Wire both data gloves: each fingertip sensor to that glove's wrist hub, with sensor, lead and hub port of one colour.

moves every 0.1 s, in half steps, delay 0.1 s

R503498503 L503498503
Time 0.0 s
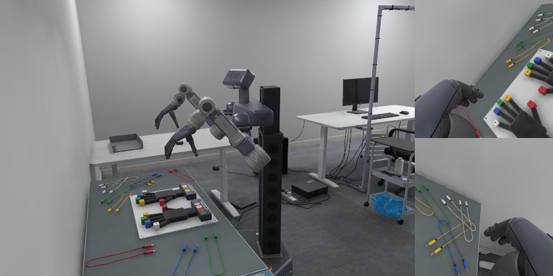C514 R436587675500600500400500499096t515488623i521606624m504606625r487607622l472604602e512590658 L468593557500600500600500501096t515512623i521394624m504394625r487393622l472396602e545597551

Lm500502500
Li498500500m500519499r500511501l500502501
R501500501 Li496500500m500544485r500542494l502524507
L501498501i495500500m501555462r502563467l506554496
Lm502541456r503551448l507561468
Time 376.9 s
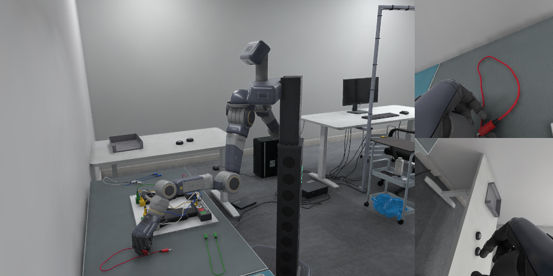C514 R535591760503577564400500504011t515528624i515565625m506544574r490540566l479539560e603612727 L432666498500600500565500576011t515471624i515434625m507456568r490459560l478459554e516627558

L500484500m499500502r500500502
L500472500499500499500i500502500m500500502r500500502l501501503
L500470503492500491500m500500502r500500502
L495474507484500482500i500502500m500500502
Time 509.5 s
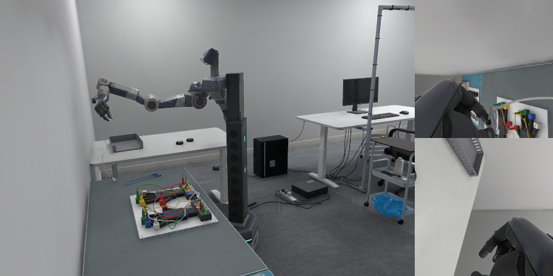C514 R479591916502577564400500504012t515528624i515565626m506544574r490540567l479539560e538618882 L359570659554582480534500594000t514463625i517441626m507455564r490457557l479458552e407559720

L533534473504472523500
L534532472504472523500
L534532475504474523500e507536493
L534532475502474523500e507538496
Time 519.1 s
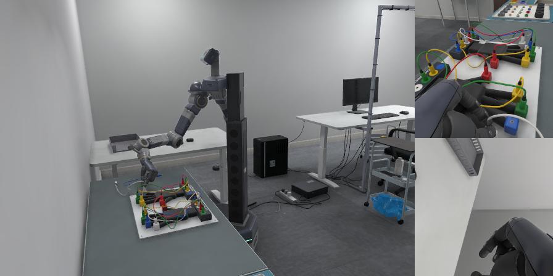C514 R480591917502577564400500504012t515528624i515565626m506544574r490540567l479539560e538618882 L409651617474585455413500550000t517462625i518447626m506455563r490458556l478458551e438619721

L500512500
L499504499503500500500
L499498499
L500494497500502500500
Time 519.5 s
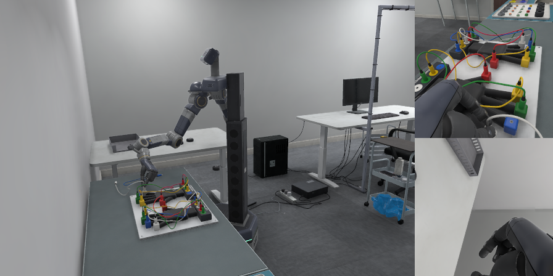C514 R479591916502577564400500504012t515528624i515565626m506544574r490540567l479539560e538618882 L409651617474586455413500550000t516462624i517446626m506455563r490458556l478458551e437619721

hold
L503496500t503477491i503524489r500499499
hold
hold
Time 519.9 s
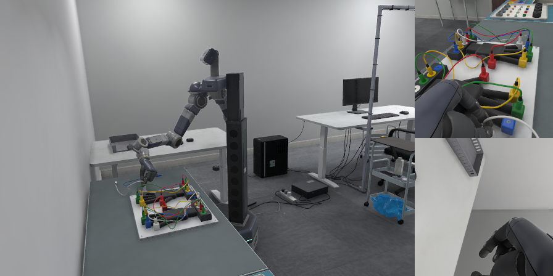C514 R479591916502577564400500504012t515528624i515565626m506544574r490540567l479539560e538618882 L408650616474586456414500551000t513460624i518450625m506455563r490458556l478458551e437619721

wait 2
L503496503500500500500
hold
L504498502
Lt506479491
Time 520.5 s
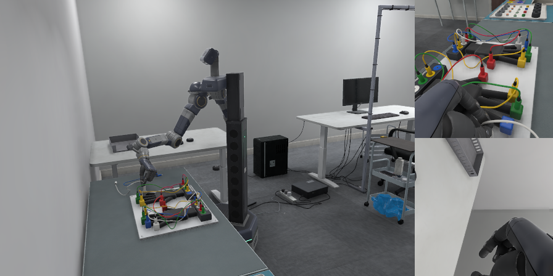C514 R479591916502577564400500504012t515528624i515565626m506544574r490540567l479539560e538618882 L408650616473586456414500551000t511459624i518452624m506455563r490457556l478458551e437618720

hold
L503498500500500500500
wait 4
L503498500
hold
hold
hold
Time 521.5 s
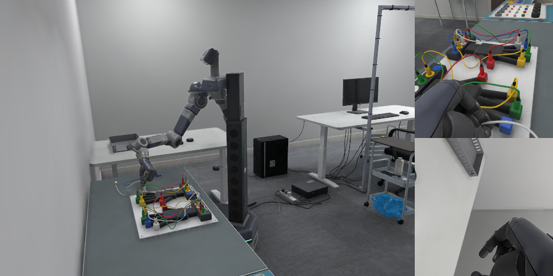C514 R479591916502577564400500504012t515528624i515565626m506544574r490540567l479539560e538618882 L407650616473586456414500551000t511458623i518453624m506455563r490457556l478458551e437618720

Lt506481492i502516492
Lt506490496i501507496m500501503r500501502l500501501
Lt505505500i499491501m500502507r500502506l500501503
Lt505512501i498482501m500500508r500503507l501502508
Lt503512501i497481501m500500506r500501507
